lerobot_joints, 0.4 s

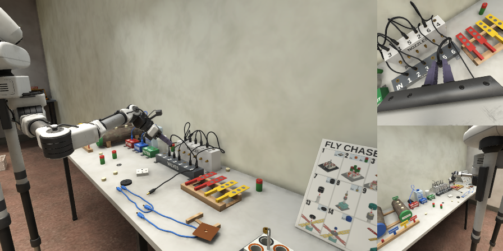R joints 73 83 -87 120 47 -68 57, 812 -111 174, 72 -7 -69, -9 -100 0, 13. Torso joints 617. Base. Camera 519 -1199 504, 33 92 -22, 94 -35 -4
{"j1.pos": 72.8, "j2.pos": 82.6, "j3.pos": -87.3, "j4.pos": 119.8, "j5.pos": 46.8, "j6.pos": -68.2, "j7.pos": 57.4, "grip.pos": 12, "t1.pos": 617.5, "forward.pos": 0.0, "left.pos": 0.0, "turn_left.pos": 0.0}

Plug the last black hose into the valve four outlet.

{"j1.pos": 62.6, "j2.pos": 78.0, "j3.pos": -91.9, "j4.pos": 107.3, "j5.pos": 38.6, "j6.pos": -63.6, "j7.pos": 59.1, "grip.pos": 0, "t1.pos": 617.6, "forward.pos": -0.1, "left.pos": -0.1, "turn_left.pos": 0.0}
